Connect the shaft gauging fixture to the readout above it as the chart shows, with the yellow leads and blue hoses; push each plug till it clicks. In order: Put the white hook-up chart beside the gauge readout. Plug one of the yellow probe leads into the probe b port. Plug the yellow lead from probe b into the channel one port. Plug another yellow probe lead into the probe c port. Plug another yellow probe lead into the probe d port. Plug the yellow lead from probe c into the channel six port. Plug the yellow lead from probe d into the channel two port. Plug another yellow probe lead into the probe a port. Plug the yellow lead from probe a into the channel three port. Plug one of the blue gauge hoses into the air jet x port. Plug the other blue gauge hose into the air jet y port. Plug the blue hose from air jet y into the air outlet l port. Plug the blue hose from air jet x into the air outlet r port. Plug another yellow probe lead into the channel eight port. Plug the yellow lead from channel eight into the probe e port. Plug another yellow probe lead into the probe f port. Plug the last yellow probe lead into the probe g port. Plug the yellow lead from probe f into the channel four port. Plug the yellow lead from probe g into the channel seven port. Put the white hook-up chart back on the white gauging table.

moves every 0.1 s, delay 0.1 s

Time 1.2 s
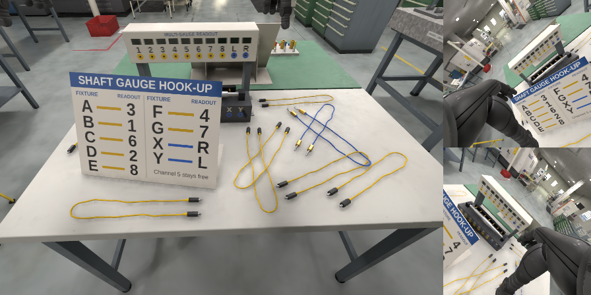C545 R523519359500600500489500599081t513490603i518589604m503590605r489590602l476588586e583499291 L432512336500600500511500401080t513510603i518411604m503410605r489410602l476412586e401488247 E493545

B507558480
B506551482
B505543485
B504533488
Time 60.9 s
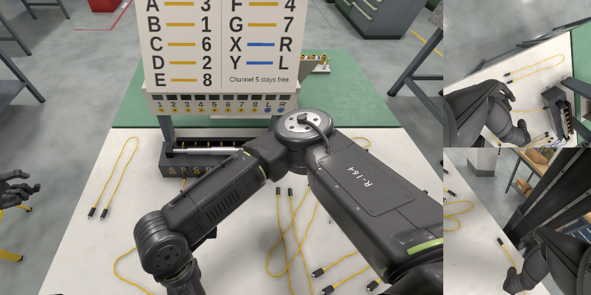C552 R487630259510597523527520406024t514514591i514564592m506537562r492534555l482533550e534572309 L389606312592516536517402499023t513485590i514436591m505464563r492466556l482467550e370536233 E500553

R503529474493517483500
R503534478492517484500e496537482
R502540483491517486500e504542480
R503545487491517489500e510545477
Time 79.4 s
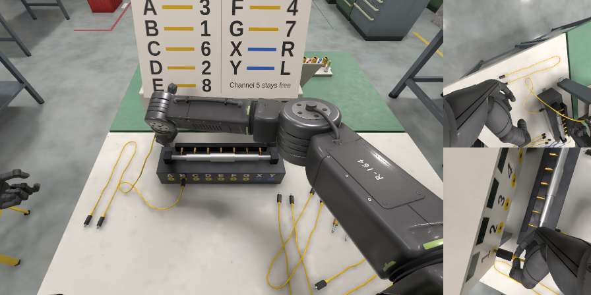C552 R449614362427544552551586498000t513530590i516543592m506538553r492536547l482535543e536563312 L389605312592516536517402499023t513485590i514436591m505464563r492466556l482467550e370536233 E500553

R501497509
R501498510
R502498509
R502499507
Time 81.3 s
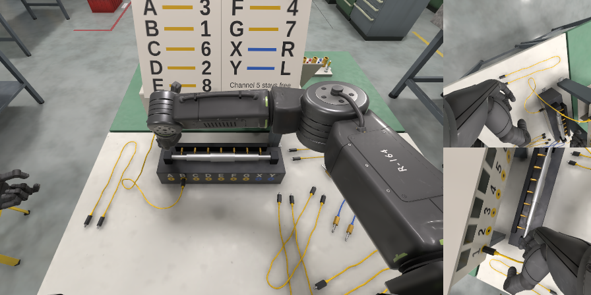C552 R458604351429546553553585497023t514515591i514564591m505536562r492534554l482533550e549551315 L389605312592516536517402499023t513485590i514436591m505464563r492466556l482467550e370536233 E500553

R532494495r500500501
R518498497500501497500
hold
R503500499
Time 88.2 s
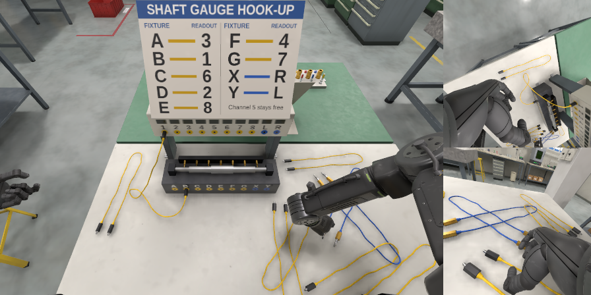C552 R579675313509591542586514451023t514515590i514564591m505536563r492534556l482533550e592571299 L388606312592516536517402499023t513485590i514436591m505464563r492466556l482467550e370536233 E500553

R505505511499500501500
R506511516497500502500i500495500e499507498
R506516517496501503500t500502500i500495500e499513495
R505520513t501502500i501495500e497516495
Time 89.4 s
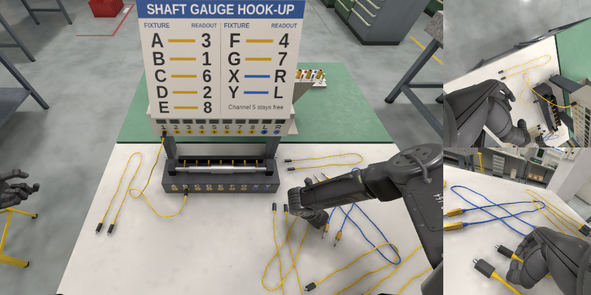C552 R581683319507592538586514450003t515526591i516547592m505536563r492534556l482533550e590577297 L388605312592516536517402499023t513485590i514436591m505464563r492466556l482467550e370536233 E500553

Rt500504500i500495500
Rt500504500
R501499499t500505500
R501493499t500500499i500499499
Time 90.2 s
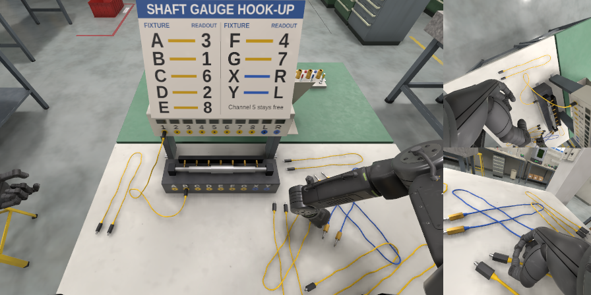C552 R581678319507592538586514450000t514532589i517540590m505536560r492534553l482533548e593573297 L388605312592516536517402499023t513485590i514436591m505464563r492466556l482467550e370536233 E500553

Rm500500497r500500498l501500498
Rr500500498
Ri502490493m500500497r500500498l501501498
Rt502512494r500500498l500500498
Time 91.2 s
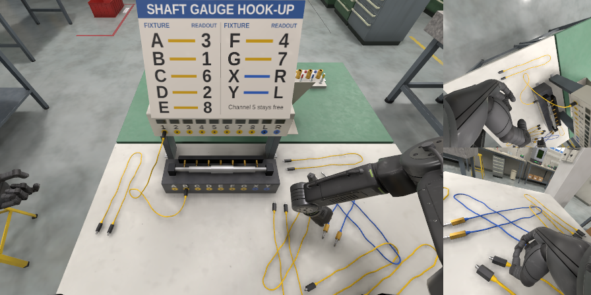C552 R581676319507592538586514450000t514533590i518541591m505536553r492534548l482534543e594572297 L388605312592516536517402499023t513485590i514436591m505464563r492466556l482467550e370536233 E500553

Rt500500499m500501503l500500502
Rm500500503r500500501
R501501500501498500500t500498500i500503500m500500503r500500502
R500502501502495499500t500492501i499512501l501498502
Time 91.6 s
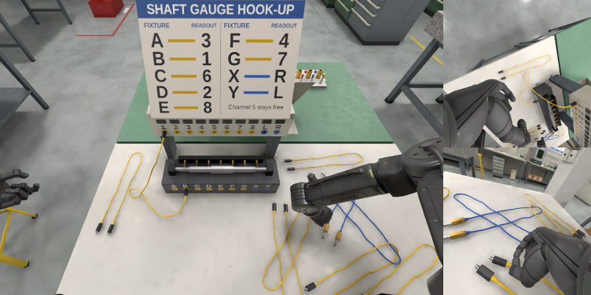C552 R581676319507592538586514450000t514532589i516542591m505537556r491535549l482534545e594572297 L388605312592516536517402499023t513485590i514436591m505464563r492466556l482467550e370536233 E500553

R500503502503493499500t500489501i498517501m500498504r500499505l500499505
R500503503503492499500t500489502m500500505
R500503503503492499500t500494501i498507500m500500505r500499504
R500503503503492499500t500498500
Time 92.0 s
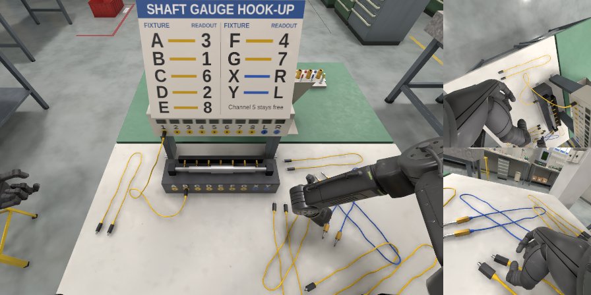C552 R581677320505591541589514457014t514521591i515558592m505536561r492534554l482533549e593573298 L388605312592516536517402499023t513485590i514436591m505464563r492466556l482467550e370536233 E500553

Rm500500501r500500501
hold
hold
R500500499
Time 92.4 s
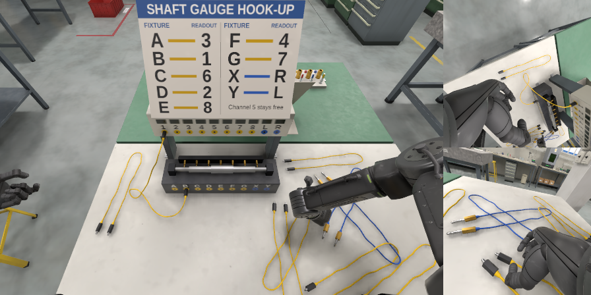C552 R581677321504590543591514462015t514520591i514559592m505537562r492533555l482533550e593573298 L388605312592516536517402499023t513485590i514436591m505464563r492466556l482467550e370536233 E500553

hold
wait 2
R501507499t500503500i500497500
R501515499500499500500t501505500i501495500e495513497
R501521499i501495500e495519494
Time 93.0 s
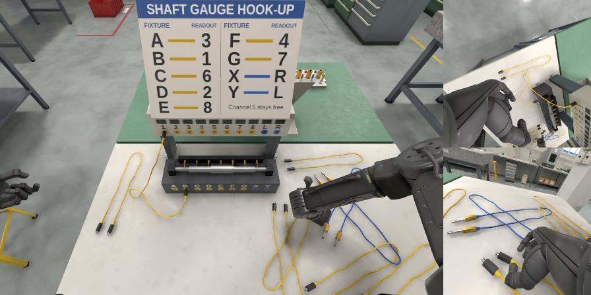C552 R581678321504590543592514462013t514521591i514558592m505537562r492533555l482533550e592574298 L388605312592516536517402499023t513485590i514436591m505464563r492466556l482467550e370536233 E500553

R501522499i501495500e495521493
R501516498500500500500i501495500
Rt499501500i500495500
R501503499t499502500i500495500
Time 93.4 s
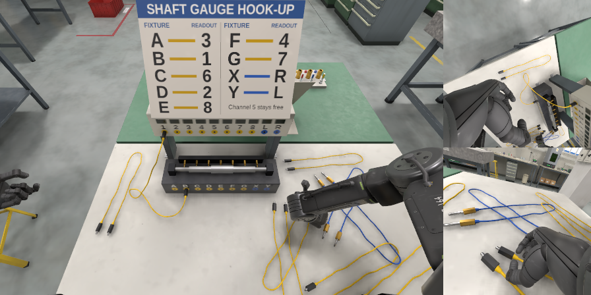C552 R581684321504590543592514463006t515525591i516551591m505536562r492533555l482533550e591579296 L388605312592516536517402499023t513485590i514436591m505464563r492466556l482467550e370536233 E500553

Rt500503500i500496501
Rt500503500i500496501
Rt500504500i500497501
Rt500502500i500501501
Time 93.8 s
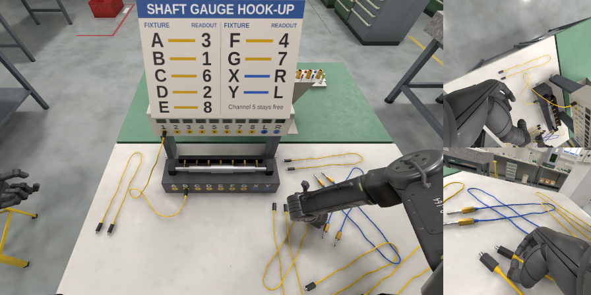C552 R581685321504590543592514463000t514528591i516545591m505536562r492533555l482533550e591580296 L388605313592516536517402499023t513485590i514436591m505464563r492466556l482467550e370536233 E500553

Rt501504498i501497499m500500499r500500499
Rt502510494i502492495m500500497r500500498l501500498
Rt502514492i502488493r500500497
Rm500500497
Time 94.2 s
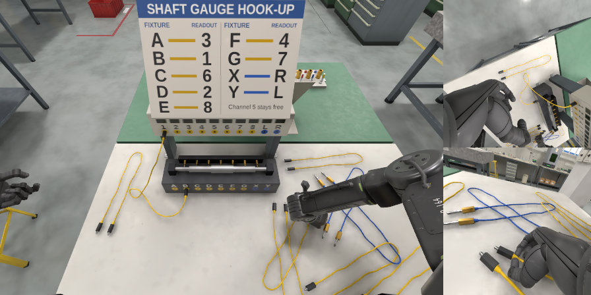C552 R581685321504590543592514463000t515530590i516544590m505536560r492533554l482533549e591580296 L388605313592516536517402499023t513485590i514436591m505464563r492466556l482467550e370536233 E500553

R500500499m500500497r500500498l501500498
R500494499r500500498
R501486499i502489493m500500497r500500498l500500498
R501480499t502511495i502490495r500500498l500500498
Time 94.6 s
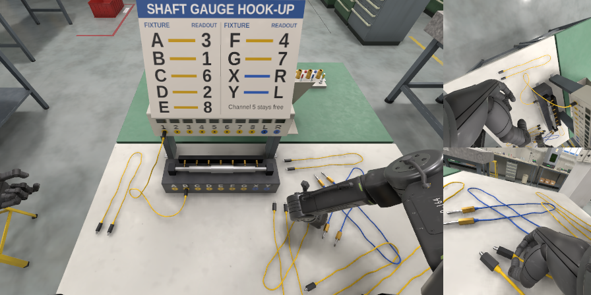C552 R581684321504590543592514463000t515530590i516544590m505537557r492533552l483533547e591579296 L388605312592516536517402499023t513485590i514436591m505464563r492466556l482467550e370536233 E500553

R501478499t501507497i501494497m500500497r500500498
R501483499r500500498l500500498
Rt501507497i501494497m500500498r500501498
Rm500501498l500501498
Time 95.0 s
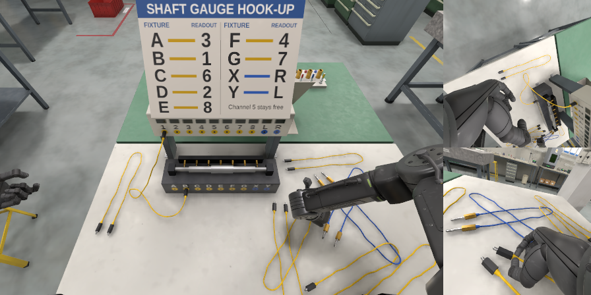C552 R581678321504590543592514463000t515530590i517544591m505537554r492533549l482533545e594574296 L388605312592516536517402499023t513485590i514436591m505464563r492466556l482467550e370536233 E500553

hold
Rr500501499
hold
hold
hold
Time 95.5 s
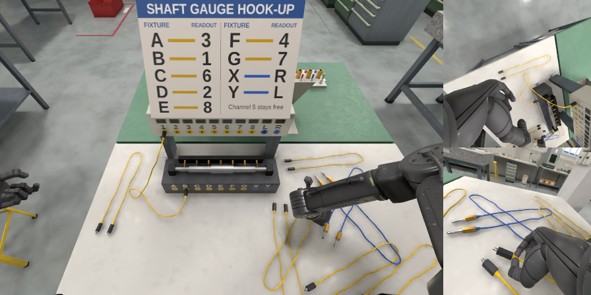C552 R581677321504590543592514463000t514530591i516544591m505538552r492535548l482534543e594574296 L388605312592516536517402499023t513485590i514436591m505464563r492466556l482467550e370536233 E500553

R500488499r499501499l500501500
R499474499
R495456498500499503500
R491444497500498506500r500501500
R483437495501497509500t501509496i501492496
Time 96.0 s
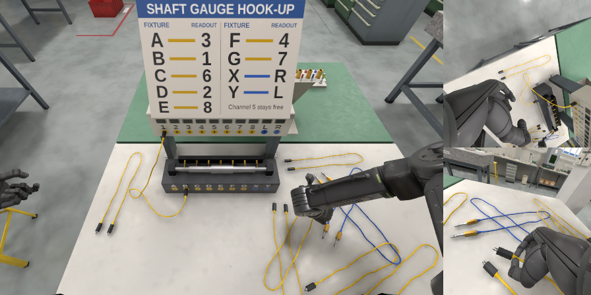C552 R580669321502590543592515463000t514530591i516544591m505538552r491536547l482535543e599567295 L388605312592516536517402499023t513485590i514436591m505464563r492466556l482467550e370536233 E500553

R475435494501496511500t502510495i502491495
R466437492502496512500t501512494i501490494
R459441491502496513500t502513493i499489493e507462499
R452446490501496513500t503514492i502487491e497464507
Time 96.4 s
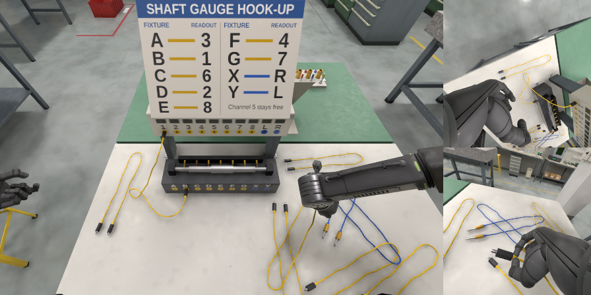C552 R571649319490589544591526467000t513530591i516543592m505538552r491536547l482535543e606555292 L388605312592516536517402499023t513485590i514436591m505464563r492466556l482467550e370536233 E500553

R447452490501496514500e487463515 Le500500500
R442459489500495514500e479469519 L501500499
R438465488500495514500t503515492e471470524
R434472487500496514500e467479526
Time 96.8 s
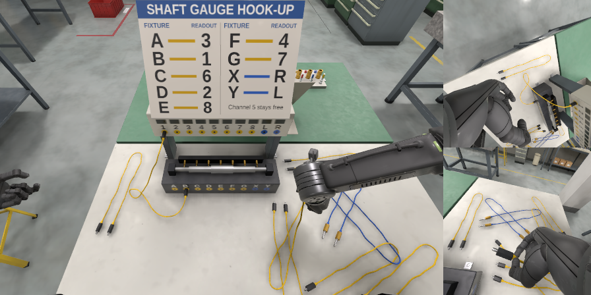C552 R554635317475586544587539472000t513530591i516543591m505538552r491536547l482535543e601545297 L388606312592516536517402499023t513485590i514436591m505464563r492466556l482467550e370536233 E500553

R432479487500496514500e463487527
R430486488499496515500e461499525
R428494489499496515500
R428502490499496515500
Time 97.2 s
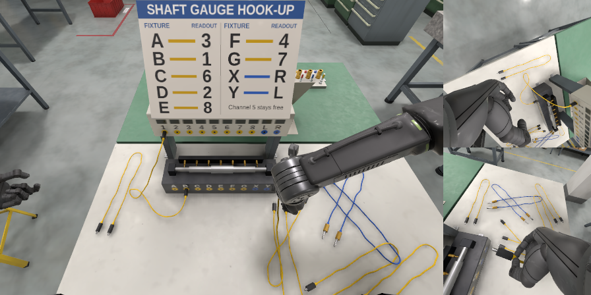C552 R533628313461582543582552475000t513531591i516543591m505538552r491536547l482535543e589543305 L388606312592516536517402499023t513485590i514436591m505464563r492466556l482467550e370536233 E500553

R428509490499496515500
R429517491499496515500
R431524493499496516500
R434532496499497516500
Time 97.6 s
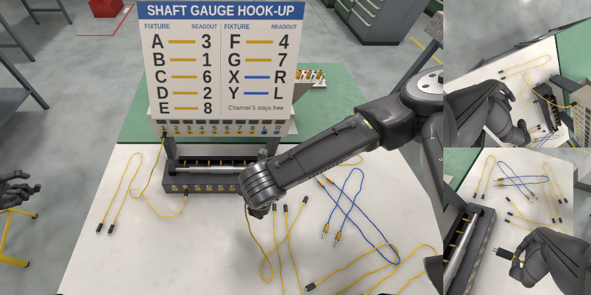C552 R510631311448575541574563477000t513531591i516543591m505538552r491536547l482535543e575551311 L388606312592516536517402499023t513485590i514436591m505464563r492466556l482467550e370536233 E500553

R438538498499497515500e465548503
R442545501498497515500e469552498
R447551504498497515500e473554493
R454556509498497515500e481559486
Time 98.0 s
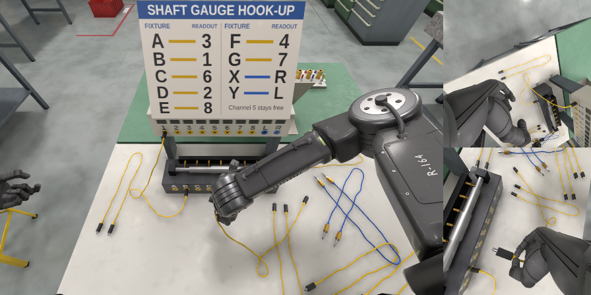C552 R490643311436567538564574478000t513531591i516543591m505538552r491536547l482535543e564565312 L389606312592516536517402499023t513485590i514436591m505464563r492466556l482467550e370536233 E500553

R462560514499497515500e485557482
R472563520499498514500e487551480
R482562524499498512500e485541482
R490555525499499509500
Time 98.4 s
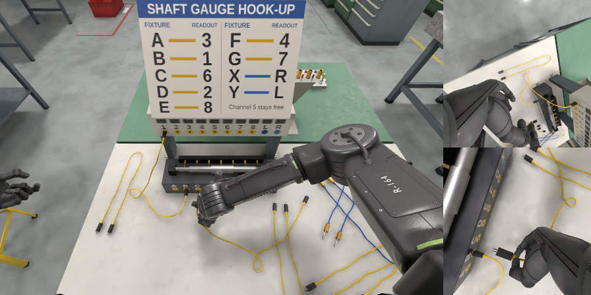C552 R477661316426557535553582478000t513531591i516543591m505538552r491536547l482535543e559581307 L389605312592516536517402499023t513485590i514436591m505464563r492466556l482467550e370536233 E500553

R496544523
R499528516
hold
hold
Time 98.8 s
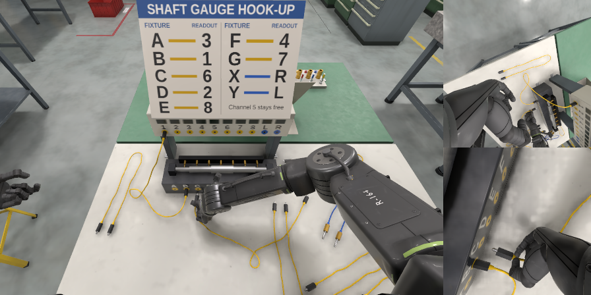C552 R475674323422553534548585478000t513531591i516543591m505538552r491536547l482535543e555587304 L389606312592516536517402499023t513485590i514436591m505464563r492466556l482467550e370536233 E500553

Rt503513493i502489493
Rt502509496i501492496
R501500499t502507497i501494497
hold
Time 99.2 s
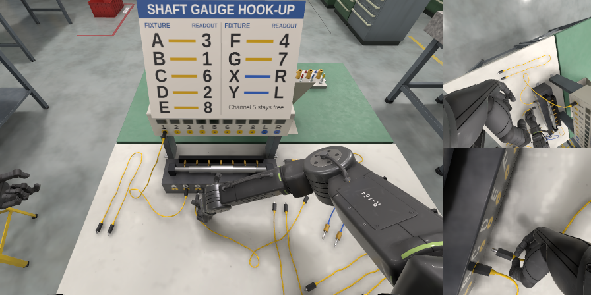C552 R475675324422553534548585478000t513530591i517543592m505538552r491536547l482535543e555587304 L389606312592516536517402499023t513485590i514436591m505464563r492466556l482467550e370536233 E500553

Rt502508496i500493496
hold
hold
hold
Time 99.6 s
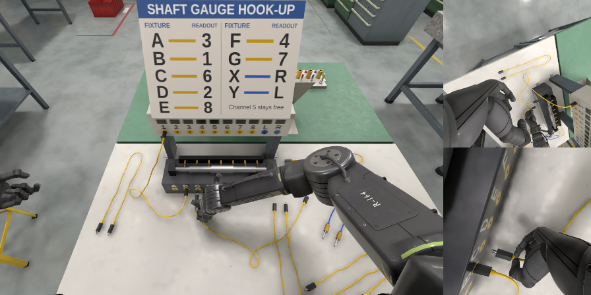C552 R475675324422553534548585478000t513530591i517543592m505538552r491536547l482535543e555587304 L389606312592516536517402499023t513485590i514436591m505464563r492466556l482467550e370536233 E500553

R501501502
R502502506
R502503508
R502502510
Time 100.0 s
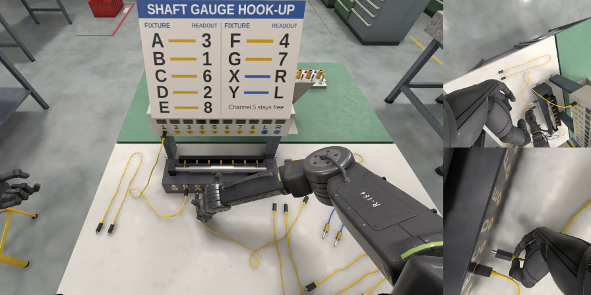C552 R475676325422553534548585478000t513530591i517543592m505538552r491536547l482535543e554587304 L389606312592516536517402499023t513485590i514436591m505464563r492466556l482467550e370536233 E500553

R501501511
R501500511
hold
hold
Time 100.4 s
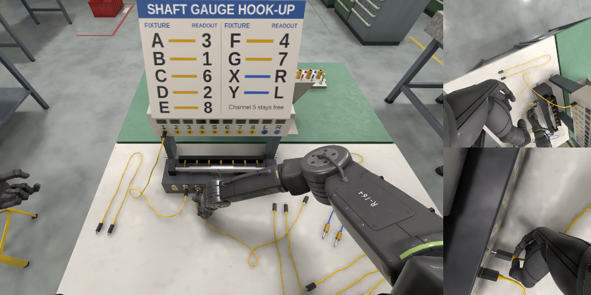C552 R475676328422553534548585478000t513530591i517543592m505538552r491536547l482535543e553587304 L389606312592516536517402499023t513485590i514436591m505464563r492466556l482467550e370536233 E500553

Ri501492495
R501499501t503510495i501491494 L501499499
Rt503511494i502490493
Rt504513493i503489492
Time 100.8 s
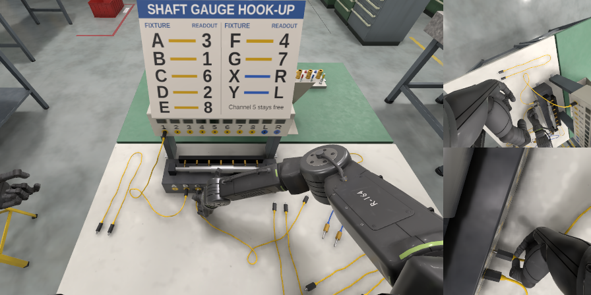C552 R475676329422553534548585478000t512530591i516543592m505538552r491536547l482535543e553587304 L389606312592516536517402499023t513485590i514436591m505464563r492466556l482467550e370536233 E500553

Rt504514492i503488492
Rt504515491i503487491
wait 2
R502499501
R502498503
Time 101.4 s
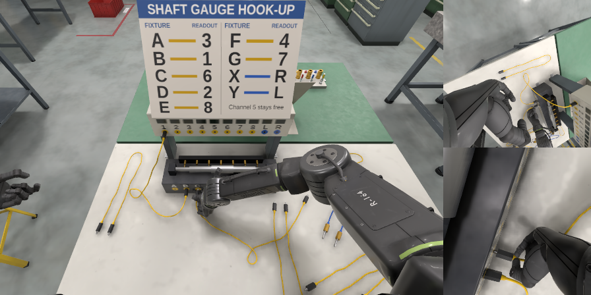C552 R475676329422553534548585478000t512531591i516543592m505538552r491536547l482535543e553587304 L389606312592516536517402499023t513485590i514436591m505464563r492466556l482467550e370536233 E500553

R503498506
R502498509
R502499511
R501499511
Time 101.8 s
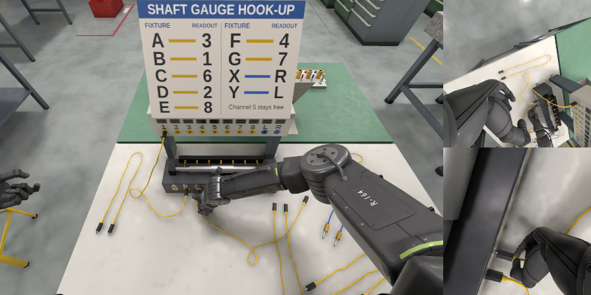C552 R475676330422553533548585478000t511531591i516543592m505538552r491536547l482535543e553586305 L389605313592516536517402499023t513485590i514436591m505464563r492466556l482467550e370536233 E500553

R501499510
hold
hold
hold
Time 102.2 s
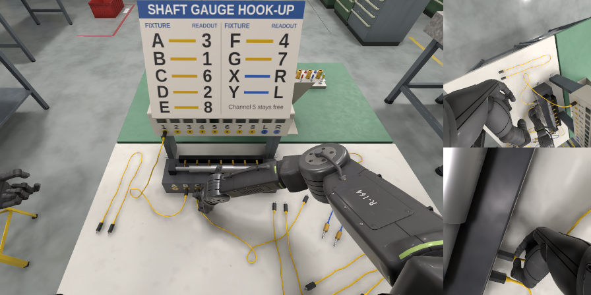C552 R475676332422553533548585478000t511531590i516544592m505538552r491536547l482535543e552586306 L389605313592516536517402499023t513485590i514436591m505464563r492466556l482467550e370536234 E500553

hold
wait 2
R501499498t505512494i502489493m500500501
R501499491t504501498i500501498m500500503r500499503l501499503
R501499482t503489501i498515500m500499508r500497505l501497504
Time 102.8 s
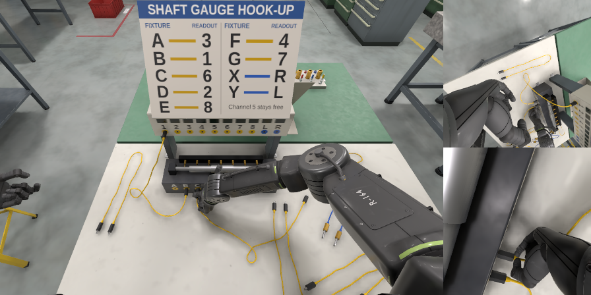C552 R476676332422553534548585478000t511531591i516544592m505537553r491536547l482535543e553586305 L389605313592516536517402499023t513485590i514436591m505464563r492466556l482467550e370536234 E500553

R502498475t502485501i498519500m500500507r500499504l500499504
R507486472t500484501i497520500m500500507l500499502
R513472474500499500500i499510500r500500502l500500501
R520457475500498497500t500496499l500500501
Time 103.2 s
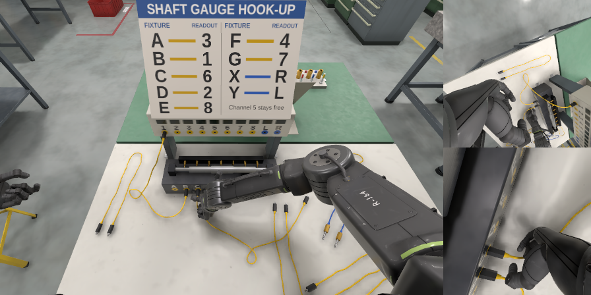C552 R477674324422553534548585478021t514516591i514563591m505537561r492535552l482533547e558586304 L389606312592516536517402499023t513485590i514436591m505464563r492466556l482467550e370536232 E500553

R527448476500497493500t500500499r500500502l500500502
R533443474500496489500r500500502
R538443474501495487500
R544446473501494485500l501500501
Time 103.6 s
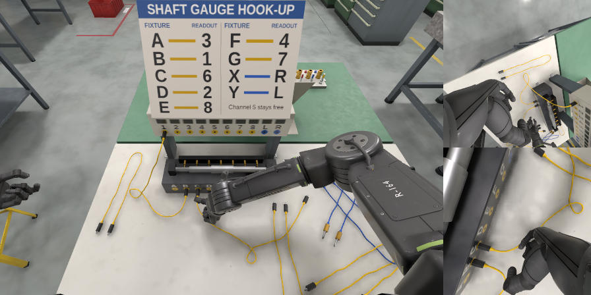C552 R485659317425559532555581480024t514515590i514565591m505537562r492534554l482533549e567574308 L388606312592516536517402499023t513485590i514436591m505464563r492466556l482467550e370536233 E500553

R549450474501494484500r500500501
R555455476501493482500
R560461479501493481500
R565469484501493480500
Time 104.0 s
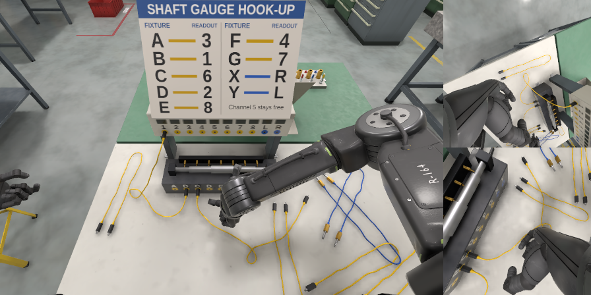C552 R500643309434570528569571485023t514515590i514565591m505537562r492534555l482533550e576560310 L388606312592516536517401499023t513485590i514436591m505464563r492466556l482467550e370536233 E500553

R569477489501493479500
R571487496501493478500
R572496501501493477500e519468494
R570507508502493477500e511475495
